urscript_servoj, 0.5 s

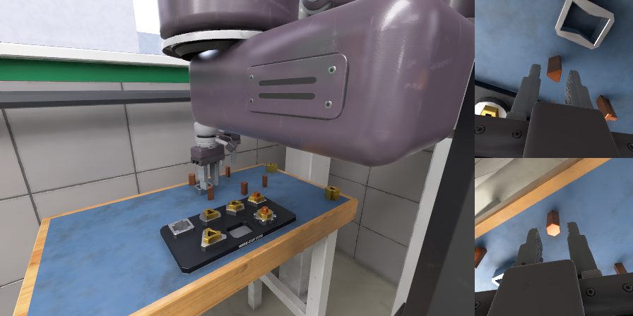R joints -8 68 39 30 0 44 28, 559 -117 867, 0 0 -100, -34 -94 0, 33. L joints -23 45 62 48 0 25 36, 430 34 858, 0 0 -100, 22 -98 0, 33. Torso joints 857. Base. Camera -139 320 1134, 78 -55 -29, -57 -82 -1
servoj([-0.1427, 1.1794, 0.6794, 0.5176, 0.0056, 0.7621, 0.4831]) # right
rq_move(164) # right
servoj([-0.3991, 0.7813, 1.0884, 0.8378, -0.0054, 0.4331, 0.6244]) # left
rq_move(166) # left
set_torso([0.857])
set_base([0.000, 0.000, 0.0000])

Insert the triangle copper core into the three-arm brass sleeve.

servoj([-0.3999, 0.8191, 1.0817, 0.8173, -0.0122, 0.4197, 0.6282]) # left
